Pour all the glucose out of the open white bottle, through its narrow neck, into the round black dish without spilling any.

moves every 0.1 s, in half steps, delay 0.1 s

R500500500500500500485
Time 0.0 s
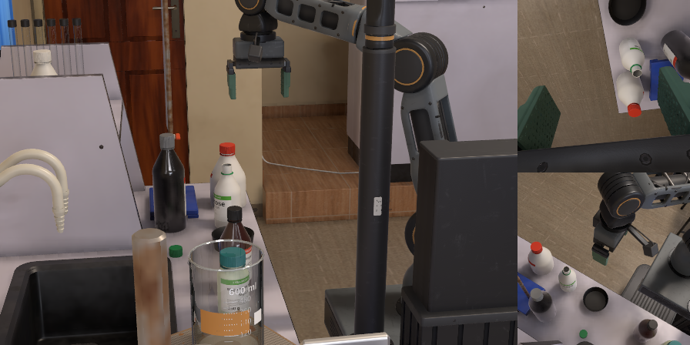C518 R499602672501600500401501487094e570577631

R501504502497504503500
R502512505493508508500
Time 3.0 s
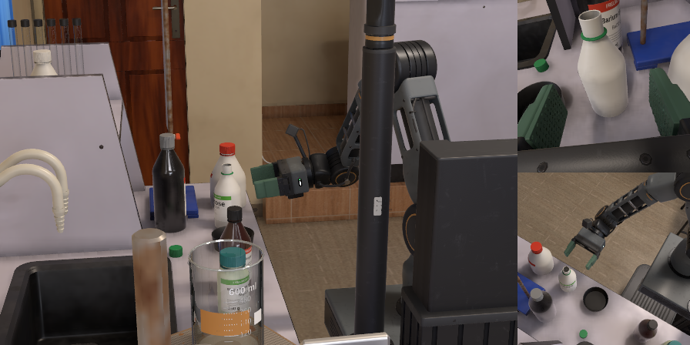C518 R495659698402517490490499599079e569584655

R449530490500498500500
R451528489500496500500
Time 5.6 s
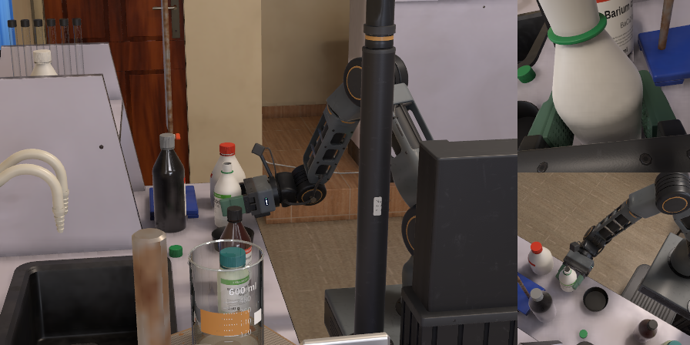C518 R478667695402517487486497599057e557590660

R498464495534496507500
R497470493544494511500
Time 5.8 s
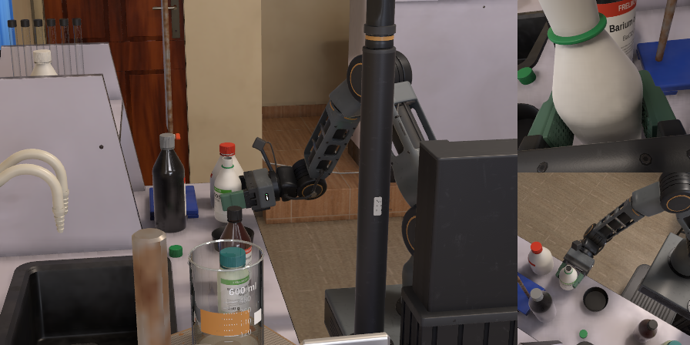C518 R478663695402516488485484598057e558588658

R497480493552494514500
R497490493557494514500
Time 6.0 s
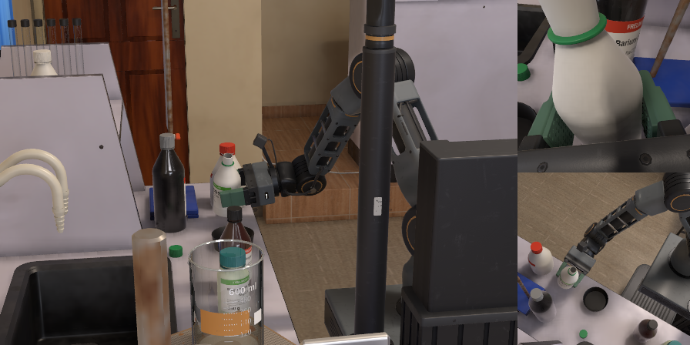C518 R477661694402514488484470594057e559588657

R496498491558494511500
R496504491558496511500
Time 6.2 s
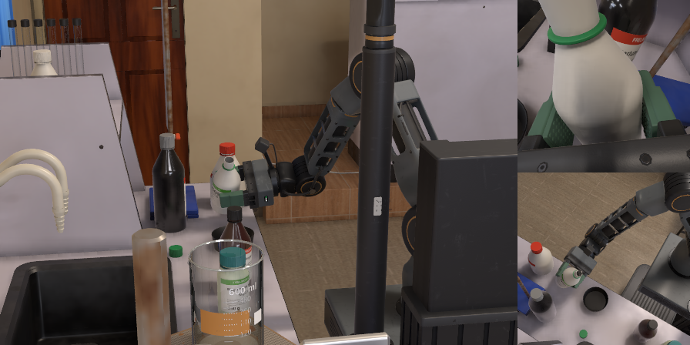C518 R477660693401512488484444581057e558588657

R497506493559496513500
R497508493558496511500
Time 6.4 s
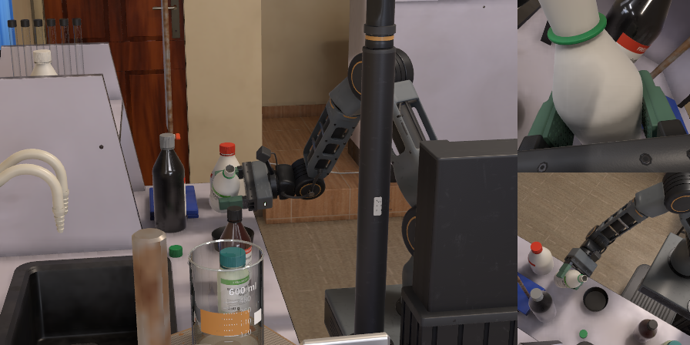C518 R476661692401510489485427566057e558588657

R497508493558498511500
R497508493557498509500
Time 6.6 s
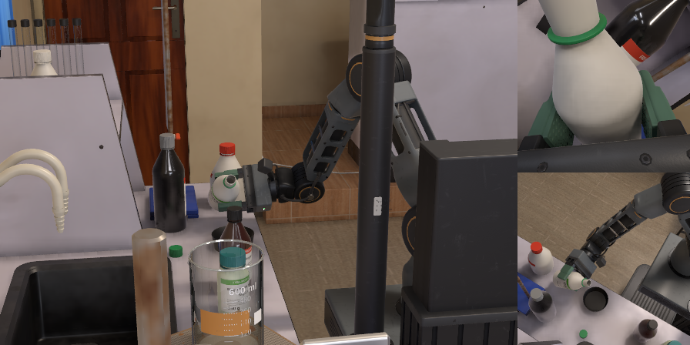C518 R476662691401508490488413548057e557589658

R498506495552498509500
R498504496540498506500
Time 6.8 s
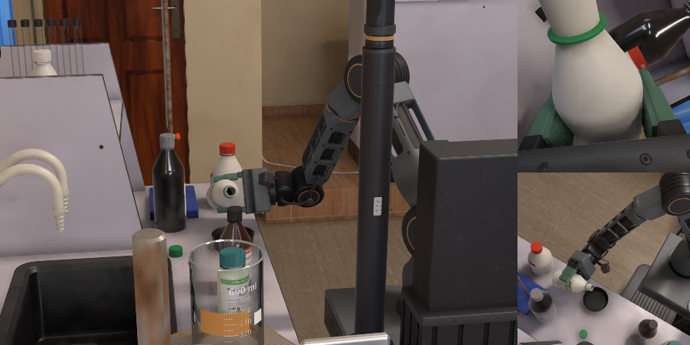C518 R476662691401507490490406534057e556589658

R499502498528498505500
hold
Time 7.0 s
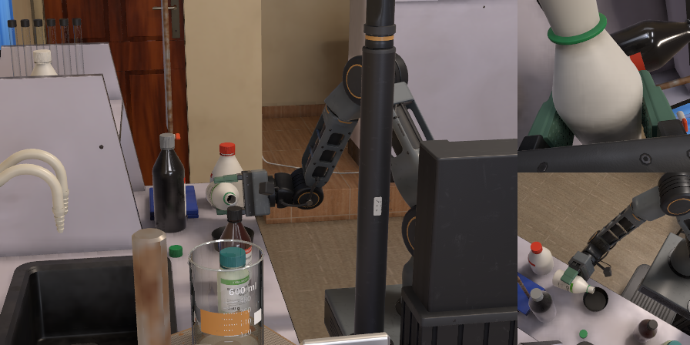C518 R476663690401506490492402518057e556590658

R501500502504500500500
hold
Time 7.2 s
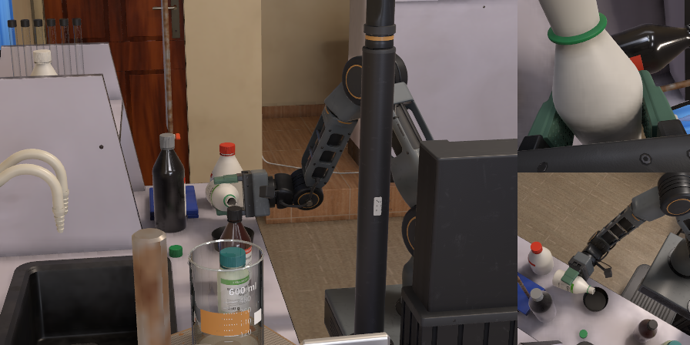C518 R476663690401506490493402516057e556590658

hold
hold
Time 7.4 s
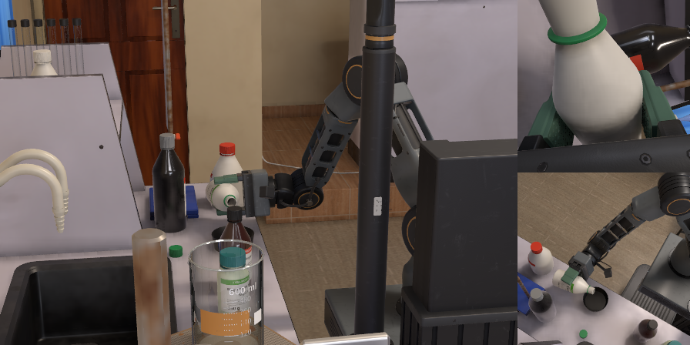C518 R476663690401506490492402516057e556590658

hold
hold
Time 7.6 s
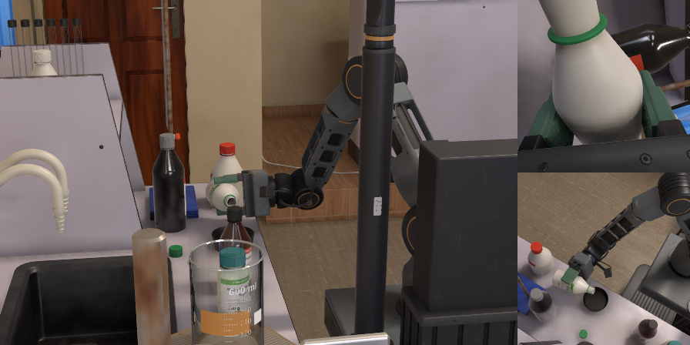C518 R476663690401506490492402516057e556590658

hold
hold
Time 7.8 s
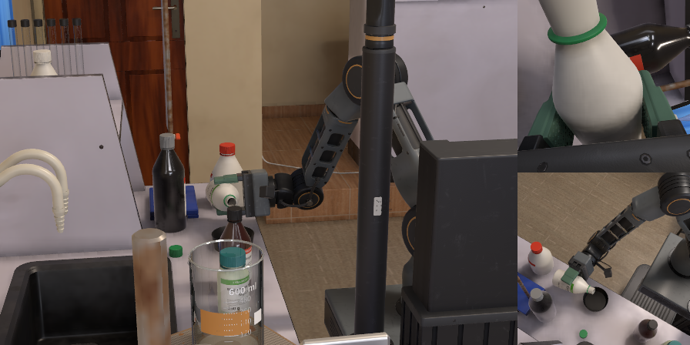C518 R476663690401506490492402516057e556590658

hold
hold
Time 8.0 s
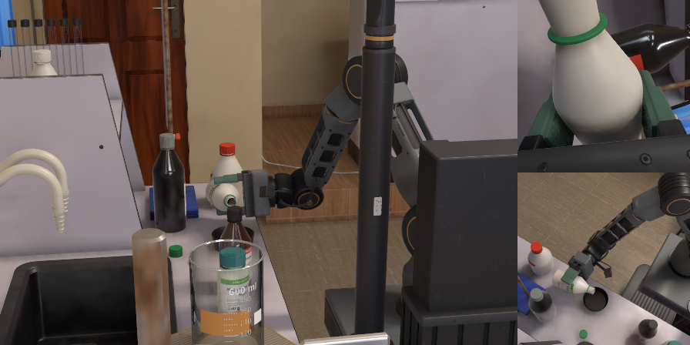C518 R476663690401506490492402516057e556590658

hold
hold
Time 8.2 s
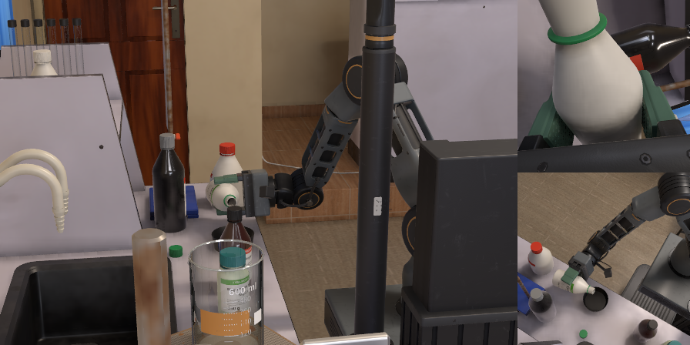C518 R476663690401506490492402516057e556590658

R500500500514500502500
R498500501528500505500
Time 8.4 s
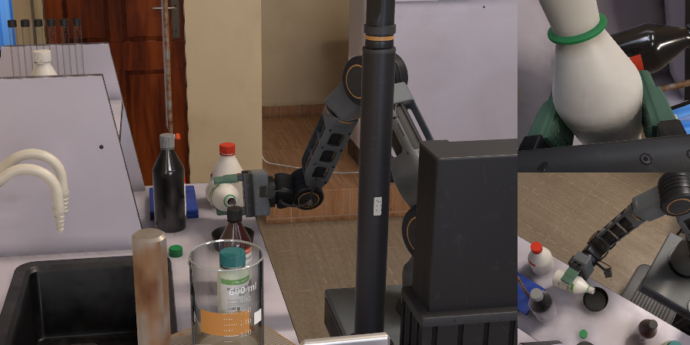C518 R476663690401506490493401512057e556590658

R497500499539498504500
R498500496546498505500
